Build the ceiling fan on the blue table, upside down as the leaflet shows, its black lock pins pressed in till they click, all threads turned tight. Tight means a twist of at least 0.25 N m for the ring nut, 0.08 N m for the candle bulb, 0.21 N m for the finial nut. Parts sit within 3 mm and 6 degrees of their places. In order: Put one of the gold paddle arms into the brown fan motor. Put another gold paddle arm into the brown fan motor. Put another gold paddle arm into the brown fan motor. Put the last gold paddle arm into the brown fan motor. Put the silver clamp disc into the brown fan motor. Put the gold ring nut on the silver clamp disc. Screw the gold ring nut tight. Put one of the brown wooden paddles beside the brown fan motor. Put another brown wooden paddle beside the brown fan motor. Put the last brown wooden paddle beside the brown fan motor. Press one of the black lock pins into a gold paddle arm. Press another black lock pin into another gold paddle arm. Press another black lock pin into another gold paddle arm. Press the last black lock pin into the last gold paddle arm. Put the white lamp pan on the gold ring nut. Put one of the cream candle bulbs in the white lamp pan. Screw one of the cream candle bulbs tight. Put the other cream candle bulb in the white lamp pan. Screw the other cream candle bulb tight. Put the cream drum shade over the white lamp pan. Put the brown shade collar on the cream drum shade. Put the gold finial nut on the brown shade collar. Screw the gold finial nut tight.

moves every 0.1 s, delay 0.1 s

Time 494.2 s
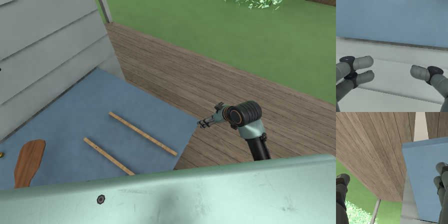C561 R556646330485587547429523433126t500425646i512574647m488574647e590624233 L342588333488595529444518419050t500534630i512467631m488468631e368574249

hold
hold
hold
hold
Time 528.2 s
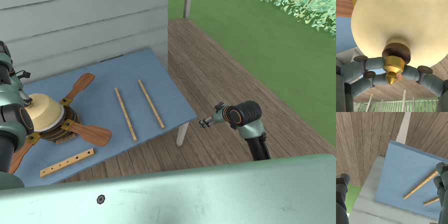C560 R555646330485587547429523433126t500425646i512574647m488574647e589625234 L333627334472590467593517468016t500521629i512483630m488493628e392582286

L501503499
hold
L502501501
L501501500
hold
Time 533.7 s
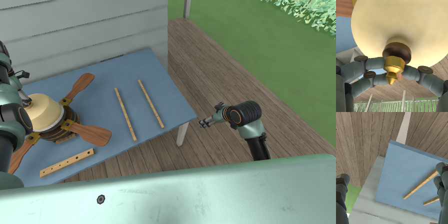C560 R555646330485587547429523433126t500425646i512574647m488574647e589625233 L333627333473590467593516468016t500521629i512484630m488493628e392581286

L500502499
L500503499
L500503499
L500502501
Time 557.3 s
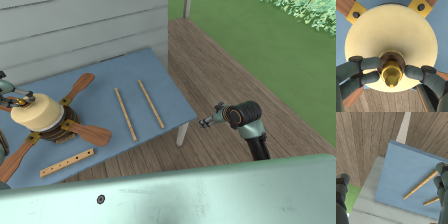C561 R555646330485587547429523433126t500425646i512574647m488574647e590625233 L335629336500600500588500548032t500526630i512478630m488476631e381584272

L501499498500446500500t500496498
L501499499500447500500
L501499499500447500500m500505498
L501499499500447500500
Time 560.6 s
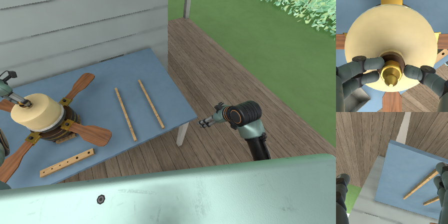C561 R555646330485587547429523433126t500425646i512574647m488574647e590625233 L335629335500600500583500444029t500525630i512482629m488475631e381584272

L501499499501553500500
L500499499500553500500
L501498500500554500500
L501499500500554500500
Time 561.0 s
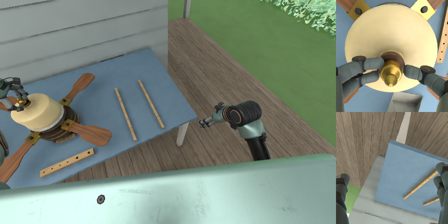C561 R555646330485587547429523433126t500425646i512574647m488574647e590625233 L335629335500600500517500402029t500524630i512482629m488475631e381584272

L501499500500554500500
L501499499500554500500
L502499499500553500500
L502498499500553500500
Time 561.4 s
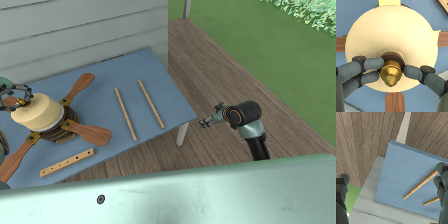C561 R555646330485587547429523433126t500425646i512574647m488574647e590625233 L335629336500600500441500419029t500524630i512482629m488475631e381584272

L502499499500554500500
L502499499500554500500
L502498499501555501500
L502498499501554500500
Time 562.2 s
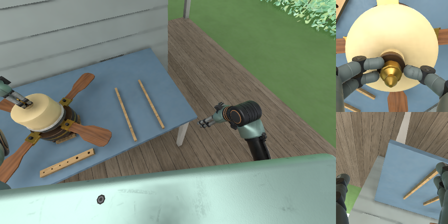C561 R555646330485587547429523433126t500425646i512574647m488574647e590625233 L335629336500600501418500558029t500524630i512482629m488475631e381584272

hold
hold
Lt500493497m500508497
L502499498500498500500t500498499i500501500m500503499
Lt500501500i500499500m500499500
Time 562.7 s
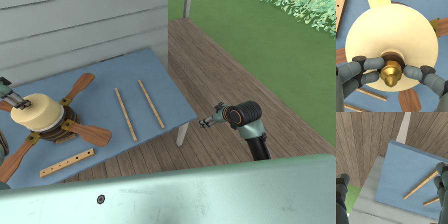C561 R556646330485587547429523433126t500425646i512574647m488574647e590625233 L335629336500600501421500561029t500525630i512482629m488475631e382584272

L502499498500494500500
L501498498500475500500
L501498499500456500500i500499500m500501500
L501498499500448500500
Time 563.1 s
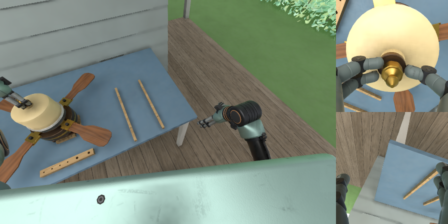C561 R555646330485587547429523433126t500425646i512574647m488574647e590625233 L335629335500600500408500539031t500526630i512481629m488474631e381584272

L501499499500446500500i500497500
L501499499500447500500i500497501m500501500
L501499499500446500500
L501498499500448500500
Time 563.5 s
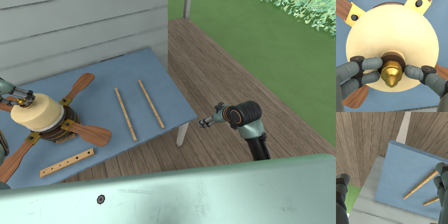C561 R555646330485587547429523433126t500425646i512574647m488574647e590625233 L335629336500600500408500461032t500526630i512478630m488476631e381584272

L501498498500446500500
L502499498500446500500i500499500
L501499499500446500500
L501498499500447500500t500499499
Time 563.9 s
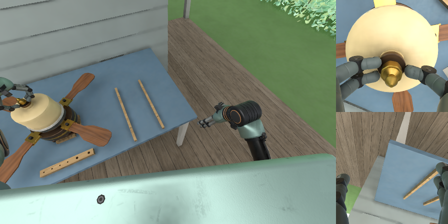C561 R555646330485587547429523433126t500425646i512574647m488574647e590625233 L335629335500600500465500406032t500526630i512478630m488476631e381584272

L501498499500446500500m500501499
L501499499500446500500t500498499
L501499499500447500500
L501498499501446500500
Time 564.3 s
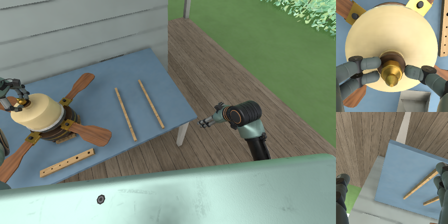C561 R555646330485587547429523433126t500425646i512574647m488574647e590625233 L335629335500600500544500410032t500526630i512477630m488475631e382584272

L502498499501447500500m500502499
L501499499500446500500
L501499499500446500500
L501498499500446500500t500498499m500503500
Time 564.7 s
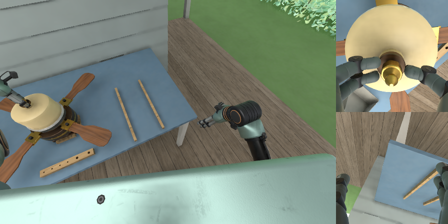C561 R555646330485587547429523433126t500425646i512574647m488574647e590625233 L335629336500600500595500470033t500526630i512477630m488475631e382584272

L501498499500447500500
L501499499500447500500
L501499499500447500500t500497499m500503499
L501499499500447500500
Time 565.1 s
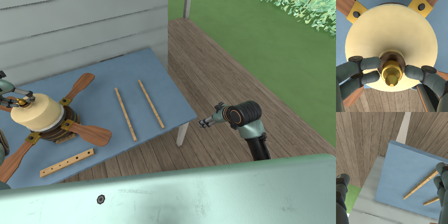C561 R555646330485587547429523433126t500425646i512574647m488574647e590625233 L335629336500600500588500548032t500526630i512477630m488475632e381584272

L501499499500447500500
L501499498500446500500m500504499
L501499498500447500500
L500499498500447500500m500504498
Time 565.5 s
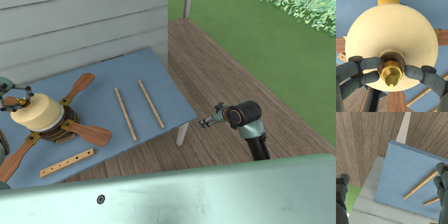C561 R555646330485587547429523433126t500425646i512574647m488574647e590625233 L335629336500600500526500597032t500526630i512477630m488475632e381584272

L500499499500450500500
L501498498500468500500m500504498
Lt500496498
hold
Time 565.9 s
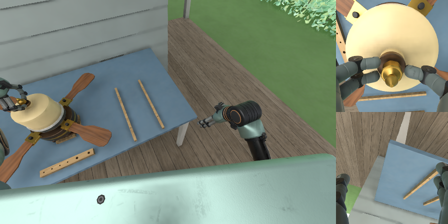C561 R555646330485587547429523433126t500425646i512574647m488574647e590625233 L335629335500600500468500595032t500526630i512477630m488476631e381584272

hold
Lt500498499i500508501m500502499
Lt500497499i500501500
L501498499500501500500t500494497i500501499m500505498
Lt500491496i500502498m500507497
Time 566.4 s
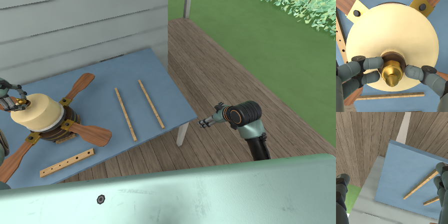C561 R555646330485587547429523433126t500425646i512574647m488574647e590625233 L335629335500600500469500595031t500526630i512481630m488476631e381584272

L501499498500502501500t500490496
L501499498500505501500i500504499m500509497
L501498498500523500500
L501498498500543500500i500502499
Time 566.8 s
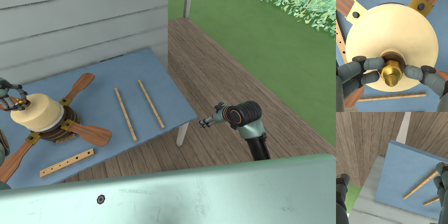C561 R555646330485587547429523433126t500425646i512574647m488574647e590625233 L335629335500600500477500597029t500525630i512482629m488475631e382584272

L501499498500552500500
L501499498500553500500
L501499498500554500500
L500499498500554500500
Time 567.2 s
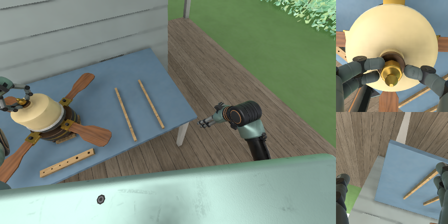C561 R555646330485587547429523433126t500425646i512574647m488574647e590625233 L335629336500600500551500586029t500525630i512482629m488475632e381584272

L500499498500554500500
L500499498500554500500
L500499499500553500500
L500499499500554500500
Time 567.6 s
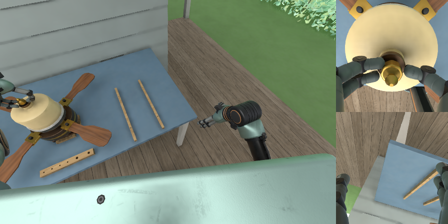C561 R555646330485587547429523433126t500425646i512574647m488574647e590625233 L335629335500600500598500522029t500525630i512482629m488475631e381584272

L501499499500553500500
L501499499500553500500
L500499499500553500500
L501499499500554500500
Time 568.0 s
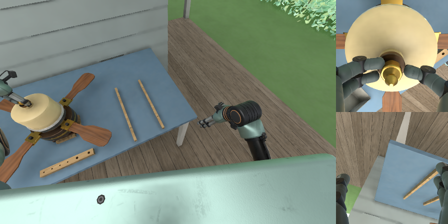C561 R555646330485587547429523433126t500425646i512574647m488574647e590625233 L335629336500600500583500445029t500525630i512482629m488475632e382584272

L501499499500553500500
L501499499500554500500
L501499499500554500500
L501499499500554500500
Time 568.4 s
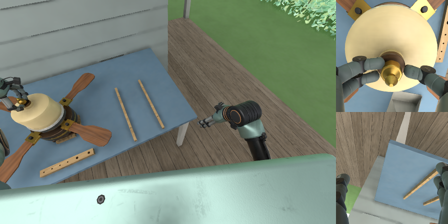C561 R555646330485587547429523433126t500425646i512574647m488574647e590625233 L335629335499600500517500402029t500525630i512482629m488475632e381584272

L501499499500554500500
L501499499500554500500
L501499499500553500500
L501499499500553500500
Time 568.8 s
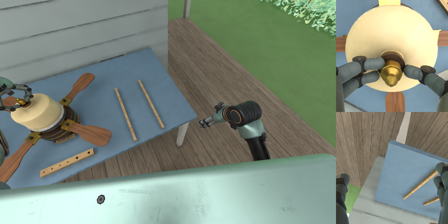C561 R555646330485587547429523433126t500425646i512574647m488574647e590625233 L335629335500600500441500420029t500525630i512482629m488475632e381584272

L502499499500553500500
L502499499500553500500
L502499499500554500500i500501500m500510495
L502499499500554500500
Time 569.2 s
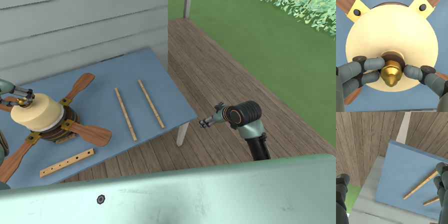C561 R555646330485587547429523433126t500425646i512574647m488574647e590625233 L335629336500600500401500486029t500525630i512482629m488475632e382584272

L502499498500555501500
L502499498500550501500
L502499498500531500500
L502498498500512500500
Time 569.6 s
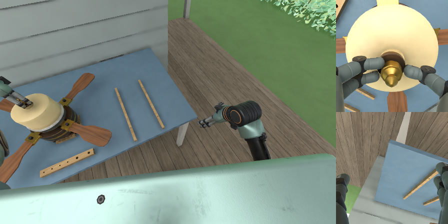C561 R555646330485587547429523433126t500425646i512574647m488574647e590625233 L335629336500600500418500558030t500525630i512482629m488475631e381584272

hold
hold
L501498498500499500500t500493496m500507497
L501499498500498500500t500497499i500501500m500503499
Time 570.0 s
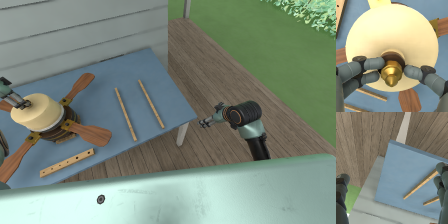C561 R556646330485587547429523433126t500425646i512574647m488574647e590625233 L335629335500600501421500561030t500525630i512482629m488475631e382584272

L502499498500497500500t500501500i500499500m500499500
L502498498500494500500
L501499498500476500500t500501500
L501498499500457500500m500501500
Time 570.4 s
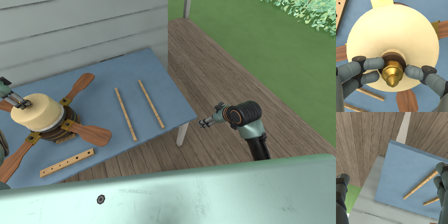C561 R555646330485587547429523433126t500425646i512574647m488574647e590625233 L335629335500600500412500547031t500526631i512481629m488475631e381584272

L501498499500449500500i500497500
L501498499500448500500t500499500i500496501m500502500
L501499499500447500500t500499499
L501499499500447500500t500498499
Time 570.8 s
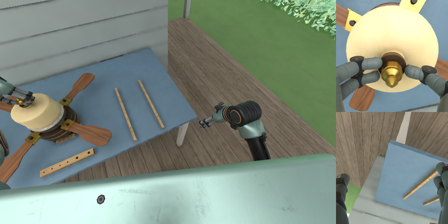C561 R555646330485587547429523433126t500425646i512574647m488574647e590625233 L335629335500600500404500471032t500526630i512478630m488476631e381584272

L501499499500448500500
L501498499500447500500m500501499
L501498499500447500500
L501498499500447500500
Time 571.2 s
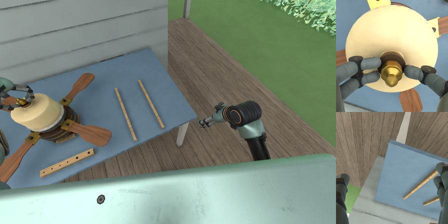C561 R555646330485587547429523433126t500425646i512574647m488574647e590625233 L335629335500600500453500412032t500525630i512478630m488476631e382584272

L502498499500447500500m500502499
L502499499500447500500
L501499499501447500500
L501498499501447500500t500498499
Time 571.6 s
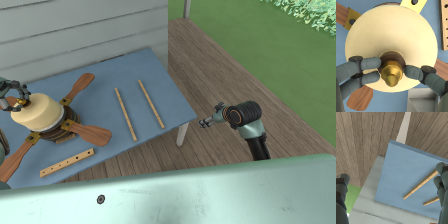C561 R555646330485587547429523433126t500425646i512574647m488574647e590625233 L335629336500600500531500405032t500525630i512478630m488476631e382584272

L501498499500447500500
L502498499500452500500m500502499
L502499499500470500500
L501499499500488500500m500503499
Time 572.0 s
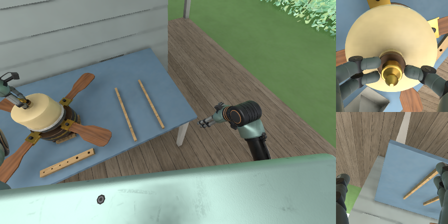C561 R555646330485587547429523433126t500425646i512574647m488574647e590625233 L335629336500600500582500443032t500525630i512478630m488476631e381584272

hold
hold
L501498499500501500500i500504500m500501499
L501498499500502501500t500499500m500501500
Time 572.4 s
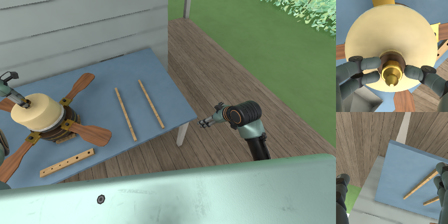C561 R555646330485587547429523433126t500425646i512574647m488574647e590625233 L335629336500600500583500445031t500525630i512478630m488476631e382584272

Li500504501
L501498499500501500500i500504501
L501498499500501500500i500505500
L501499499500502500500i500502500
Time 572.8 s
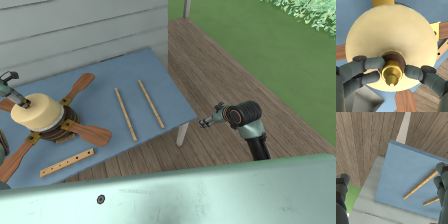C561 R555646330485587547429523433126t500425646i512574647m488574647e590625233 L335629336500600500582500443029t500525630i512483631m488476631e382584272

L501499499500505500500t500491496i500505497m500506497
L501499499500509500500t500484492i500511494m500512495
L501499499500515500500t500480489i500514492m500514493
L500498499500521500500t500481488i500515491m500511494
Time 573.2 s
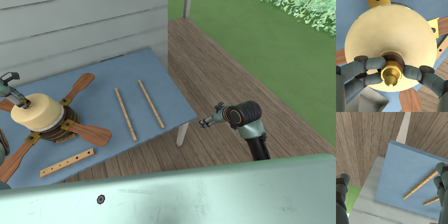C561 R555646330485587547429523433126t500425646i512574647m488574647e590625233 L335629336500600500574500432018t500519628i512485630m488483628e382584272

L501498499501524500500t500487493i500513493m500508497
L501497499501524500500t500484492i500516492m500511496
L501497499500525500500i500517492
L501498500500524500500t500487493i500515493m500509496
